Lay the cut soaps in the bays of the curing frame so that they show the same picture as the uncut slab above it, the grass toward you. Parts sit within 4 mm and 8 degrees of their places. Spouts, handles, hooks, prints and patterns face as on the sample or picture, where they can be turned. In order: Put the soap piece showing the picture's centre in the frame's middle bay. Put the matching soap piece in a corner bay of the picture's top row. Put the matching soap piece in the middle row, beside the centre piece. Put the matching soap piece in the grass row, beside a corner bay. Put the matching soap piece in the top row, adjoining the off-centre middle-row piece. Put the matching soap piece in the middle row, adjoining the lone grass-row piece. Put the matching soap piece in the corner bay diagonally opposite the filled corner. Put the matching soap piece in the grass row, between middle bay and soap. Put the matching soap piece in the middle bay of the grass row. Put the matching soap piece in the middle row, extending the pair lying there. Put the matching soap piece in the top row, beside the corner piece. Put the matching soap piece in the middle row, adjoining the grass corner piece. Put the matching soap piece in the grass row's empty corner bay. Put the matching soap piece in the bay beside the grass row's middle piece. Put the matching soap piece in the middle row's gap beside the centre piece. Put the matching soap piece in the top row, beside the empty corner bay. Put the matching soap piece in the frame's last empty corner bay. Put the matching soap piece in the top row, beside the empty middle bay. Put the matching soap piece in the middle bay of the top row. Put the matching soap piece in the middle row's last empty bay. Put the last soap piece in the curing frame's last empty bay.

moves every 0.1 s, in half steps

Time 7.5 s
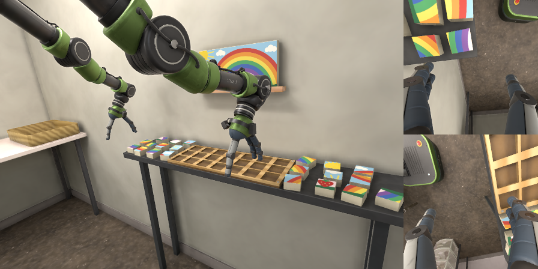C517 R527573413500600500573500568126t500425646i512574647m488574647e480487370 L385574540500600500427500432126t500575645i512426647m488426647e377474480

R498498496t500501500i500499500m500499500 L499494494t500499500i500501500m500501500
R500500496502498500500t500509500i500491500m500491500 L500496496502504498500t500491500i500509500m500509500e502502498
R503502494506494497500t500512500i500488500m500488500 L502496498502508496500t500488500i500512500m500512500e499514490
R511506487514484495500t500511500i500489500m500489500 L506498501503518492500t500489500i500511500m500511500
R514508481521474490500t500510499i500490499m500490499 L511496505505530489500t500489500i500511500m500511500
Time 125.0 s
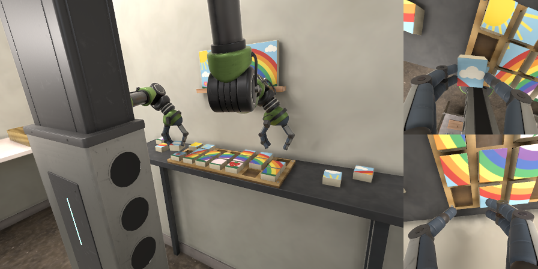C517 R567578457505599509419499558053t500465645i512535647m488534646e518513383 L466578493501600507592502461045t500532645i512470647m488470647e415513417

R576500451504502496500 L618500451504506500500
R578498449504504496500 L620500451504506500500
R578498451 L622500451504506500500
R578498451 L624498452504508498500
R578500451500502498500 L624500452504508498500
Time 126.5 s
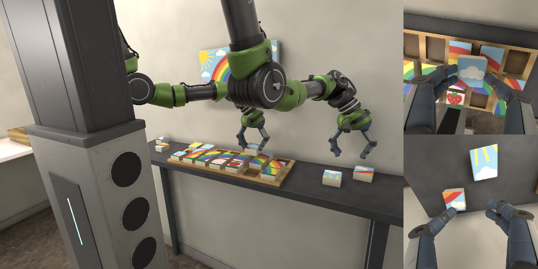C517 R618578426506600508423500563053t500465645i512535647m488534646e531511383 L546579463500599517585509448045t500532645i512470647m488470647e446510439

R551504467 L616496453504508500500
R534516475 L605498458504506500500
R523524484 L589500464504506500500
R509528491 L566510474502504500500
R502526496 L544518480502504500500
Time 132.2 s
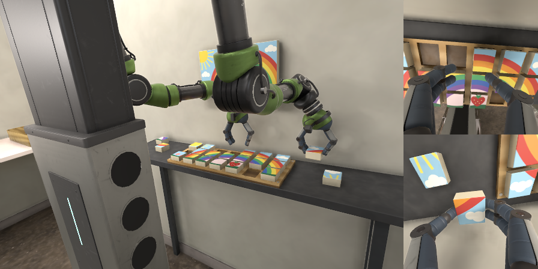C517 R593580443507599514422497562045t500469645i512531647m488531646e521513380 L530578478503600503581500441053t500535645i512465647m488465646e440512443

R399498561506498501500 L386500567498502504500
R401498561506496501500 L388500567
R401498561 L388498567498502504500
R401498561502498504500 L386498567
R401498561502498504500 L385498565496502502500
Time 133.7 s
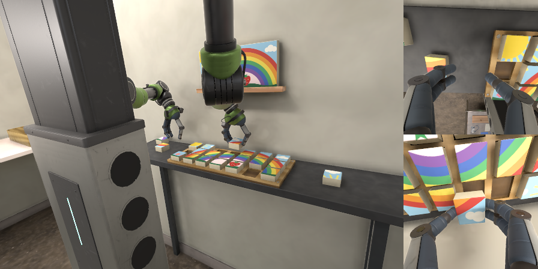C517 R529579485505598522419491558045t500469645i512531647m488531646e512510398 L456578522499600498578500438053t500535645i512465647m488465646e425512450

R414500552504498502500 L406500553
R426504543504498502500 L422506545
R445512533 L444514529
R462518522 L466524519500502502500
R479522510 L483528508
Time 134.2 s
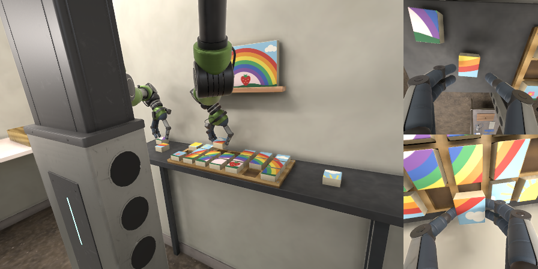C517 R513581495504597524418490557045t500469645i512531647m488531646e507506408 L440580532497600496578500437053t500535645i512465647m488465646e423510459

R492522503 L494528501
R498514498 L500518498
hold
hold
hold
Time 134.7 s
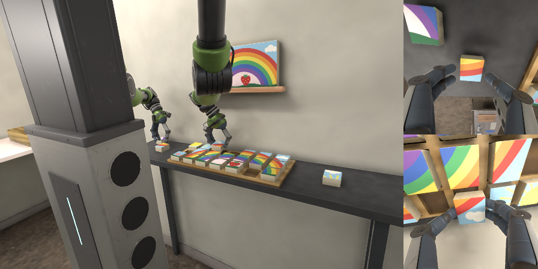C517 R512585496504597524418489557045t500469645i512531647m488531646e507505410 L439584532497600496577500437053t500535645i512465647m488465646e423510461

hold
R502498498
hold
L504498496
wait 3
R501504494502500502500 L499512494500498500500t500503500i500498500m500498500
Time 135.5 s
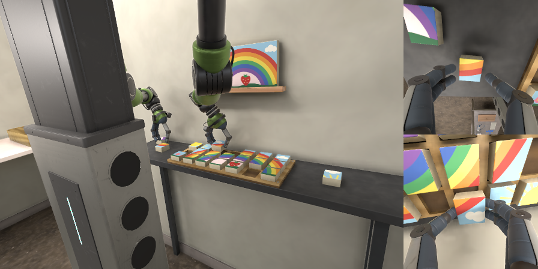C517 R512585496504597524418489557045t500469645i512531647m488531646e507505410 L439584532497600496577500437053t500535645i512465647m488465646e423510461

R503508492 L501528494
R505516491 L501538494i500498500
R503518494 L502534496
R501518492 L500526496
R501512488 L500518498
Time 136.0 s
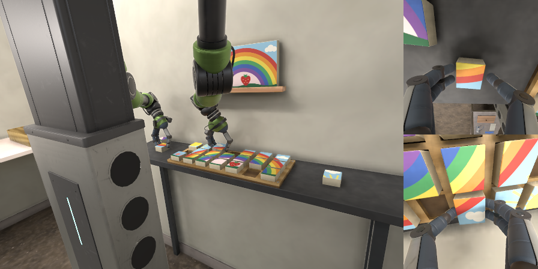C517 R513588495503597525418488557045t500469645i512531647m488531646e507505409 L439591531497600496578500437057t500538645i512464647m488463646e423509462

R501510492492500499500
R500508498484500497500 L500502498
R498510504476500496500
R499510506476500496500
R498506504482500498500
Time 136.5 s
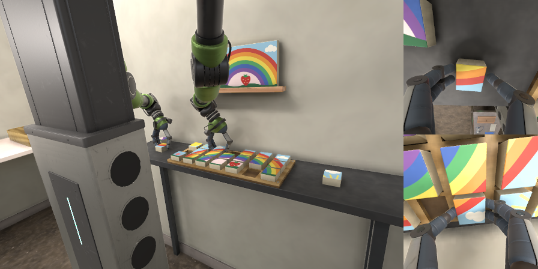C517 R513591495505599512418497558045t500469645i512530647m488531646e506500419 L439592532497600496578500437057t500538645i512464647m488463646e423509463

hold
hold
R500502498500500498500
hold
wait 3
Rt500507499i500495499m500495499 Lt500495500i500505500m500505500
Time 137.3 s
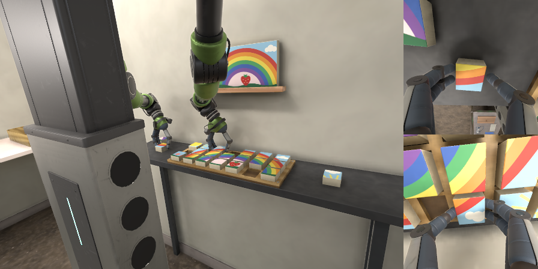C517 R513591495505599510418498557045t500468645i512530647m488530646e505498422 L439592531497600496578500437057t500538645i512464647m488463646e423509463

Rt500501500i500501500m500500501
Rt500499500i500502500m500502500 Li500505500
Rt500497500i500503500m500503500 Lt500495500i500505500m500505500
Ri500504500 Lt500495500i500505500m500505500
Lt500500501i500501500m500501500
Ri500505500m500503500 Lt500495499i500504499m500503499
Lt500490498i500508498m500507499
Ri500506500m500504500 Lt500486496i500511497m500510498
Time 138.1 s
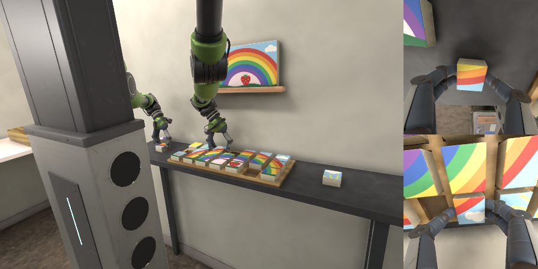C517 R513591495505599510418498557050t500465645i512530646m488532646e505498422 L439592531497600496578500437046t500532645i512469647m488469646e423509463

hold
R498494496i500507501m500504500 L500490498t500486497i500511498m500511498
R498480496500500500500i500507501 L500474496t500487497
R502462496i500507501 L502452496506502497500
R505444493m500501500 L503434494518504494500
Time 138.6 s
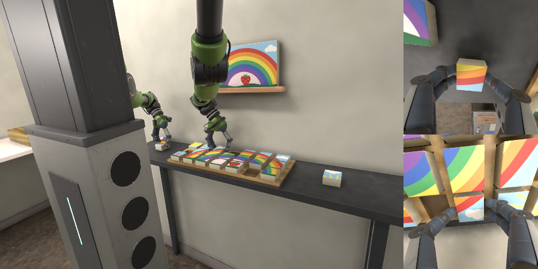C517 R513588495504599510418498557054t500465645i512536647m488536646e506499420 L439589532497600497578500437045t500531645i512469647m488469646e423510461

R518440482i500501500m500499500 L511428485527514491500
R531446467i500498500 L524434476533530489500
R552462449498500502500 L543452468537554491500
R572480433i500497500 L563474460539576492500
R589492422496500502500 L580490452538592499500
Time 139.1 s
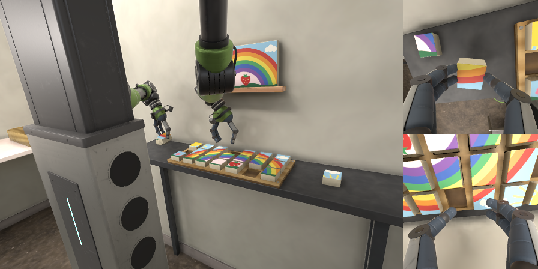C517 R520578488504599509418498557054t500465645i512536647m488535646e510506408 L446577527507598520558513419045t500531645i512469647m488469646e423513444

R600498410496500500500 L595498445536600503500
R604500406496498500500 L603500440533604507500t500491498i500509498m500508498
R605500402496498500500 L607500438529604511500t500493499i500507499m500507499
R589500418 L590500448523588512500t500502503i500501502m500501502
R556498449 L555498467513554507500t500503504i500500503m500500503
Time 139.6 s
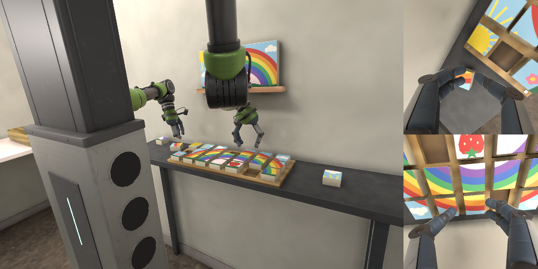C517 R542578469502600507418498557053t500465645i512535647m488535646e515512390 L468577516522592532487536407015t500516642i512483645m488483644e423514435

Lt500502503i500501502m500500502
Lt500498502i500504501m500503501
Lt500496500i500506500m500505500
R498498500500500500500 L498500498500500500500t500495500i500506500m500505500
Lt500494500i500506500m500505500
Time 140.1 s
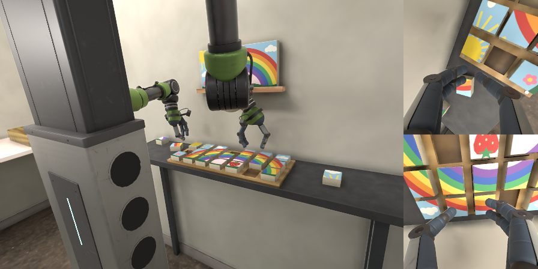C517 R545578466503600506418499557053t500465645i512534647m488535646e515512388 L470577514525592531478537410012t500515646i512487647m488486647e423514435

L500498496t500495500i500506500m500505500
Lt500495500i500506500m500505500
Lt500495500i500506500m500505500
R500500498 L500498500502502500500t500505500i500493500m500496500
L498498500504510504500t500515500i500483500m500486500
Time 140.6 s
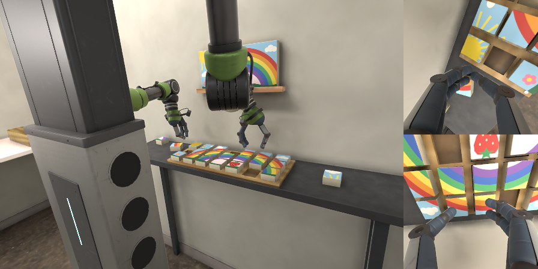C517 R545578466502600507418498557053t500465645i512534647m488535646e515512388 L470577514525592532477537410000t500509646i512494647m488491647e423514435

L496500500509522507500t500522500i500475500m500477500
L494500503514542517500t500522500i500479500m500478500
L493500507517564527500i500485500
L489498511517586537500
L487500515514598545500
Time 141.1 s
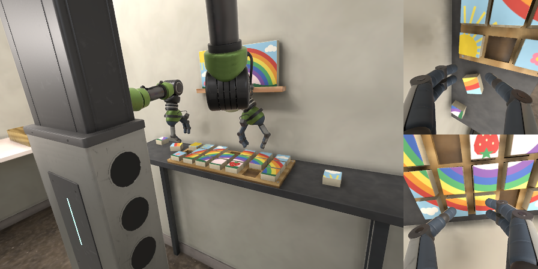C517 R546578466502600507418498557053t500465645i512534647m488535646e515512388 L469577516523592532443539428052t500535646i512467647m488466647e423514436

L484500518510606547500
L486500519506608548500
L484500518502610546500
L484500518500612544500
L484500518498614540500
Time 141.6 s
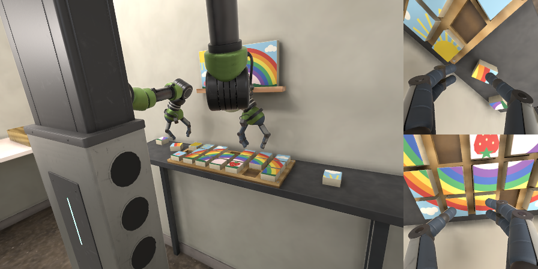C517 R546578466502600506418498557053t500465645i512534647m488535646e515512388 L466577520512597521401513498053t500536646i512466647m488465647e426514438

L484500518498614538500
L481500516495614535500
L481500516493614531500
L482500518490616527500
L484500518488616525500
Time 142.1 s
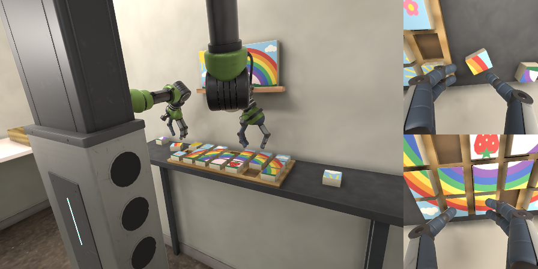C517 R546578466502600507418498557053t500465645i512534647m488535646e515512388 L462578524501600510434493575054t500536646i512466647m488465647e423514435

L484500518488614523500
L484500518488610519500
L483502516487594515500
L487506513489574511500
L491516509493548507500
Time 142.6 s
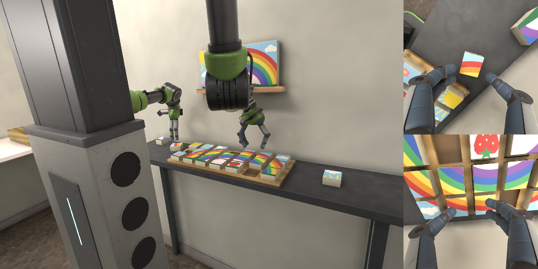C517 R546578466502600507418498557053t500465645i512534647m488535646e515512388 L458578528491600502505498600054t500536646i512466647m488465647e422514433

L494526505496528504500
L496530500
L498528498
hold
hold
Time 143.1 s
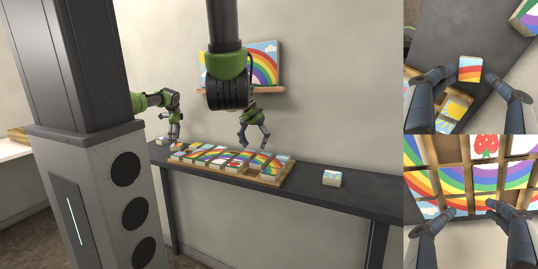C517 R546578466502600506418498557053t500465645i512534647m488535646e515512388 L458584529489599502518500598054t500536646i512466647m488465647e422514434

L500500498
hold
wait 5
L500514496t500502500i500497500m500498500
L500528496500502500500
L499538494m500498500
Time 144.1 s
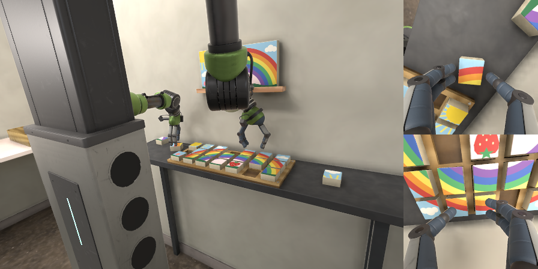C517 R546578466502600507418498557053t500465645i512534647m488535646e515512388 L458588528489599502518500598057t500537646i512464647m488464647e422514434

L500534496
L500526498
L500518498
L500510498
hold
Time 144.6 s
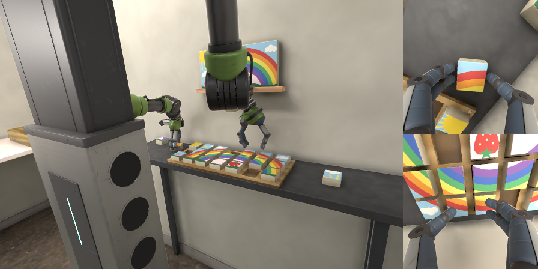C517 R546578466502600506418498557053t500465645i512534647m488535646e515512388 L458593528489599502518500598057t500538646i512463647m488464647e423514435

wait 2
Rt500499500i500500499 Lt500495500i500505500m500505500
hold
Ri500501500 Lt500495500i500506500m500505500
Lt500495500i500506500m500505500
Lt500495500i500506500m500505500
Lt500497499i500503499m500502499
Lt500492498i500506498m500505499
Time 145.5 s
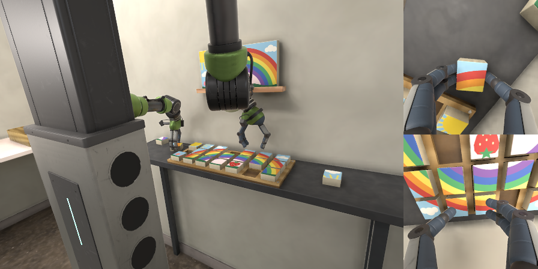C517 R546578466502600506418498557054t500464645i512535647m488535646e515512388 L458593528490599502518500598047t500533646i512469647m488469647e423514435

Lt500487496i500509497m500509497
R502498496 L500490498t500486497i500511498m500510498
R507498491 L498474498t500486497i500511498m500511498
R516498482 L500454498t500487497
R527500471 L500436498500496500500
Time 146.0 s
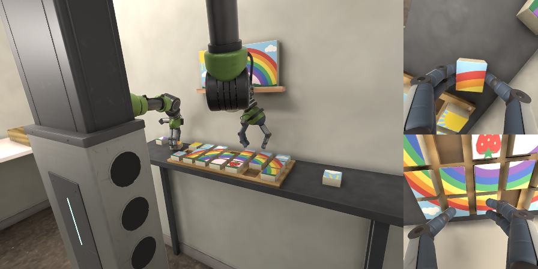C517 R547578465502600506418498557054t500464645i512535647m488535646e515512387 L457589528490599502518500598045t500531645i512469647m488469646e422514434

R541500460498500500500 L508430495504486498500i500512497
R554500449 L515436489506468497500
R565498442498498500500 L526454480510444495500
R569498437498498500500 L538474472513420493500
R570498435 L547488468517402490500
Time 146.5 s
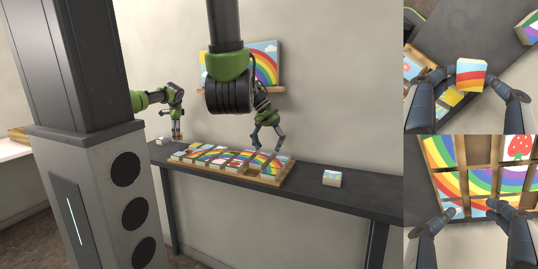C517 R558578455502600505417498556054t500464645i512535647m488535646e516513380 L461578525492600504489495599045t500531645i512469647m488469647e422514433

R570500435496500500500 L557494463521392486500
R572500435 L561496460522388480500
R572500435 L565498460522386476500
R570498435498500500500 L562500458521386470500
R568498433 L562498458521386464500
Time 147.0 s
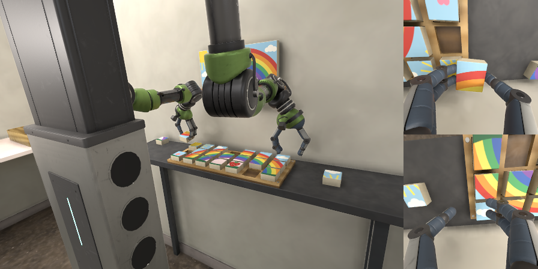C517 R574578441501600504417499556054t500464645i512535647m488535646e515514375 L475577517499599516419490557045t500531645i512469647m488469647e428514438

R568498435496500500500 L562498456518388456500
R570498435 L560498456516390450500
R571498437 L560500456513392445500
R569498437498498498500 L560500456509392441500
R561500442496498498500 L562500456499394442500
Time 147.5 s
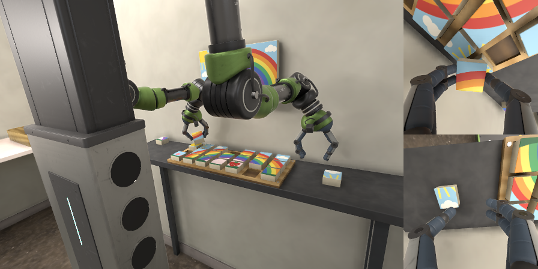C517 R590578427500600502417499556054t500464645i512535647m488535646e516514373 L489577508514593535405522479045t500531645i512469647m488469647e430513439

R554504449 L562498458487394447500
R541512460 L565498460478394454500
R528522473 L565498462470394461500
R515528485 L565498462469394465500
R505530493 L565496462469392469500
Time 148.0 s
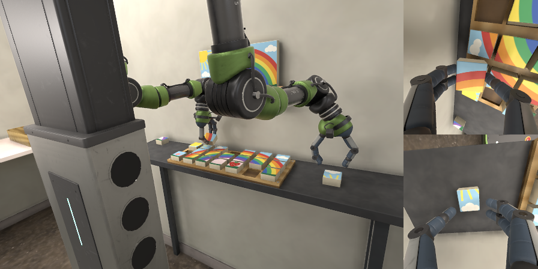C517 R599581419500600500417500555054t500464645i512535647m488535646e518514374 L503577500516592535459538417045t500531645i512469647m488469647e433513442

R500522496500500500500 L567496460471390471500
R498512498 L566496458473390472500
L566498458476388474500
L565498460480388474500
L561500462486394475500
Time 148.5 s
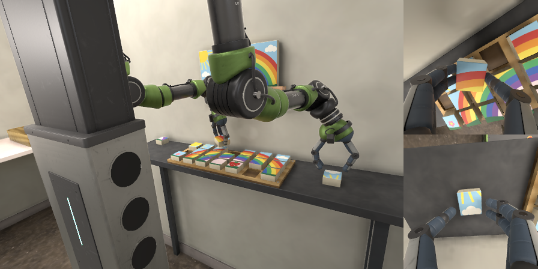C517 R599584419500600500417500555054t500464645i512535647m488535646e518514374 L517577491507596527541522412045t500531645i512469647m488469647e435513442

L555502467490408479500
L546510474492428483500
L532522481495452488500
L519532488497472494500
L510534495
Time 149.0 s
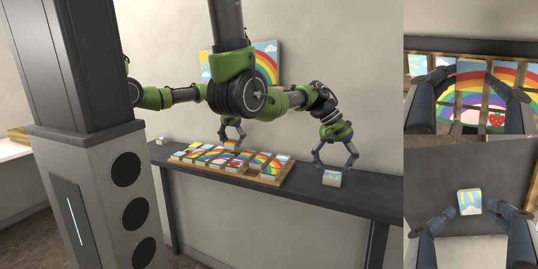C517 R599584419500600500417500555054t500464645i512535647m488535646e518514374 L526581485503597524581512442045t500531645i512469647m488469647e435513440

L502528498
hold
hold
hold
hold
hold
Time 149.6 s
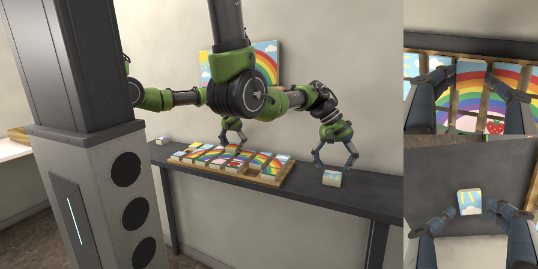C517 R599584419500600500417500555054t500464645i512535647m488535646e518514374 L527585485503597524582511444045t500531645i512469647m488469647e436513440

hold
L498498502
hold
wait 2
R500514498t500498500i500502500m500502500 L500512498498500500500
R500530498 L502522496
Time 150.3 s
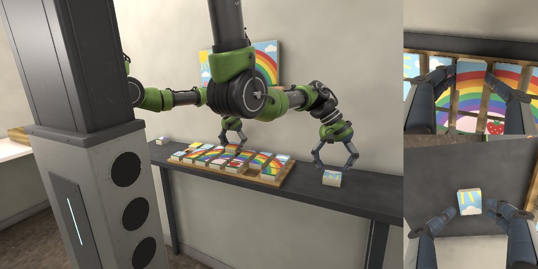C517 R599585419500600500417500555055t500464645i512536647m488535646e518514374 L527585485503597524582511444045t500531645i512469647m488469647e436513440

R500538498 L501524492498498500500
R498536500 L501516488498498500500
R498526500 L499510492492500499500
R498518498 L498510498484500495500
R498510498 L497510506475500494500
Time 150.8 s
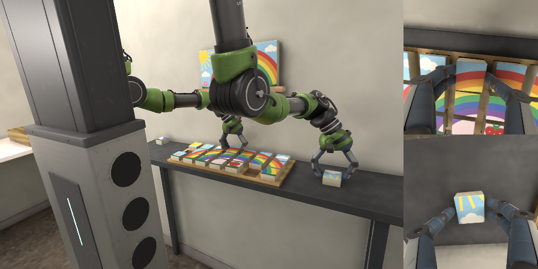C517 R599592419500600500417500555058t500462645i512537647m488537646e520514376 L527589484504598520582508444045t500531645i512469647m488469647e438512441

L497512508475500494500
L497508506482500498500
hold
hold
hold
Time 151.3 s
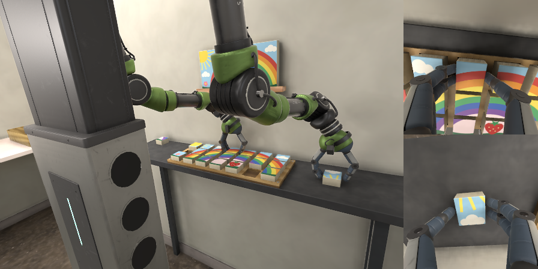C517 R599593419500600500417500555058t500462645i512537647m488537646e520514376 L527591485505600508582501443045t500531645i512469647m488469647e440511445

Rt500504500i500496500m500496500 Lt500491498i500509498m500508498
Rt500505500i500495500m500495500 Lt500497500i500503500m500503500
Rt500505500i500495500 Lt500501500i500499500m500499500
Rt500505500i500495500m500495500 Lt500502500i500498500m500497500
Rt500505500i500495500m500495500 Lt500502500i500498500
Rt500499500i500499500m500500501 Lm500497500
